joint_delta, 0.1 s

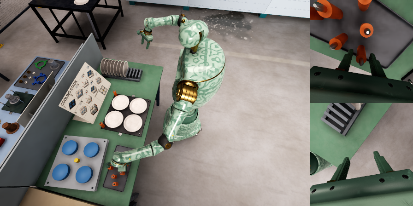R joints 67 71 -55 112 112 -101 18, 473 -356 219, 24 12 -96, 76 -64 11, 63. L joints 19 47 19 67 80 -123 28, 377 634 42, 0 0 -100, 25 -97 0, 43. Torso joints 336. Base. Camera 133 708 1127, 12 -47 -87, -98 -21 -2

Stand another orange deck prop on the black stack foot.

L499496504501493502496500 B500500500
